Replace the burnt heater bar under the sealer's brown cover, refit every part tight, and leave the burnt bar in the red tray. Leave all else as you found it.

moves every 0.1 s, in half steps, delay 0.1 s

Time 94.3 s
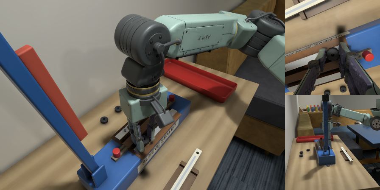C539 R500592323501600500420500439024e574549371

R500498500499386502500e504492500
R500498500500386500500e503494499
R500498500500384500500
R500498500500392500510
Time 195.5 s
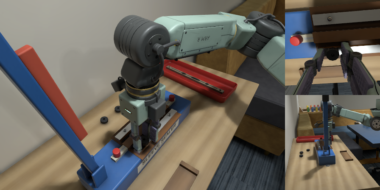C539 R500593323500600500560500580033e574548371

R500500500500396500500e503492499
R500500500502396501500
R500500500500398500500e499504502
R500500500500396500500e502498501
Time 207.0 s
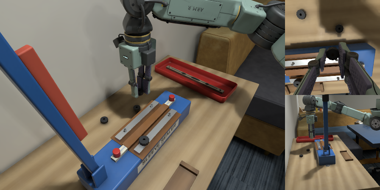C539 R497584360500600500566500575024e584544373

R528500487498462499500
R526500488498462499500
R520504489500462500500e522492501
R516506490500460500500e521486498
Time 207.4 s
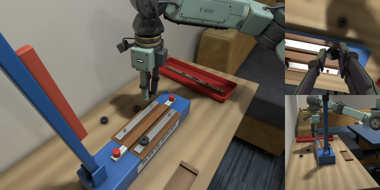C539 R503585358500600500541500591024e589545374

R511510494500460500500
R508516497500462500500
R505516498500462500500
R503512499500462500500
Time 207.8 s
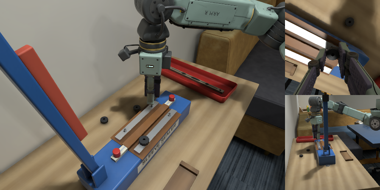C539 R506587356500600500513500599024e592545375

R500508500500462500500
R498506499500464500500e500498500
R498502499500476500500
hold
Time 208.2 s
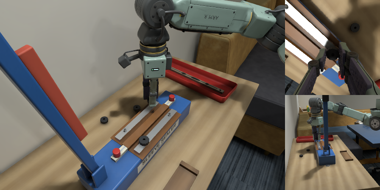C539 R506589356500600500486500599024e592547375

hold
R502508501
R502514501
R500516500
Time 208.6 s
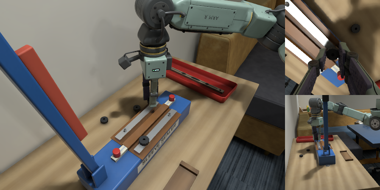C539 R506590356500600500485500599024e592547375

R500514500
R500510500
hold
hold
R499502502500544500500
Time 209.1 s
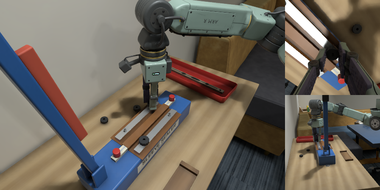C539 R506592356500600500485500599024e592548376

R499504502500588500500
R499504502501606498500
R499504502501608498500
R501504503500608500500
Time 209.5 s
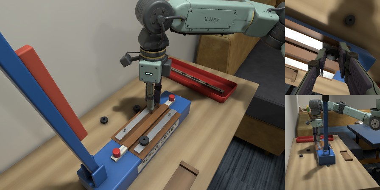C539 R506592356500600500534500594024e593544375

R501504503500608500500
R501504503501610498500e503486495
R501504503501610498500e500500500
R501504503500610500500
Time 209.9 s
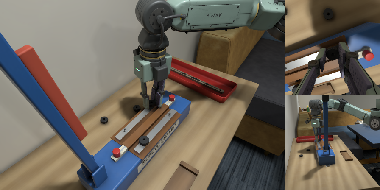C539 R506592356500600500591500542024e594539373

R501504503500608500500e500500500
R501504503499608497500e499504502
R502504501498608499500
R502504501500610500500
